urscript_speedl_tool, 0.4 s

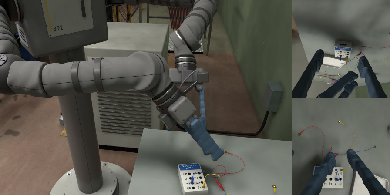R 155 437 455, 63 75 -21, 23 -44 -87, 26. L 109 450 567, -2 76 -65, 100 0 -3, 76. Camera 553, 0 53 85, 100 1 0

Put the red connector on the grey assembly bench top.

speedl(in_tool([0.001, -0.001, 0.027, -0.13, -0.09, 0.51]), a=5) # right
rq_move(207) # right
speedl(in_tool([0.068, 0.064, -0.140, 0.00, 0.00, 0.00]), a=5) # left
rq_move(68) # left
